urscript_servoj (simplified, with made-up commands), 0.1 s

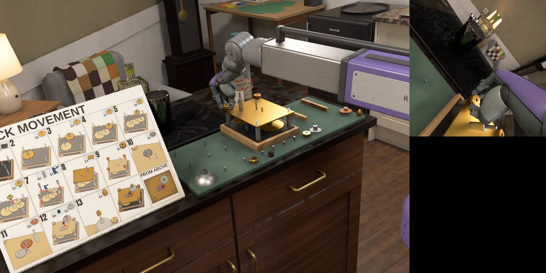R joints -30 94 199 -12 -57 0, 746 374 103, 10 -18 -98, 87 49 0, 17, tips 15 31 121, 24 63 123, 6 63 123, -9 31 76, -18 32 68. Torso joints 710. Base. Camera -411 626 599, 88 -13 -45, -21 -97 -12
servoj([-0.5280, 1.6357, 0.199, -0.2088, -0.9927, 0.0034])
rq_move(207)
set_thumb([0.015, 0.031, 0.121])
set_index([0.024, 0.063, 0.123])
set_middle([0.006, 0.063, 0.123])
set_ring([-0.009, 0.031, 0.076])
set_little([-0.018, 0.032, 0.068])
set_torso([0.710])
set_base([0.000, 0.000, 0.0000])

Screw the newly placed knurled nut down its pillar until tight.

servoj([-0.5929, 1.6329, 0.225, -0.5052, -1.1777, 0.5531])
rq_move(250)
set_thumb([0.017, 0.048, 0.115])
set_index([0.022, 0.053, 0.121])
set_middle([0.006, 0.053, 0.119])
set_ring([-0.009, 0.030, 0.072])
set_little([-0.016, 0.031, 0.064])
set_base([0.000, 0.000, -0.0001])
